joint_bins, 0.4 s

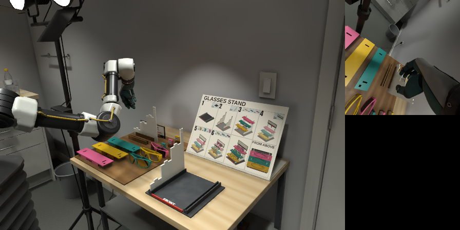R joints 44 52 93 57 -102 -34, 508 -509 229, 1 -30 -95, 83 54 -15, 29, tips 14 25 124, 21 69 125, 4 69 125, -13 70 121, -28 71 109. Torso joints 314. Base. Camera -740 -684 582, 95 -2 -31, -4 -100 -5

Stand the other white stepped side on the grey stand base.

127 129 129 130 129 129 79 128 128 128 128 128 128 128 128 128 128 128 128 128 128 128 128 138 130 146
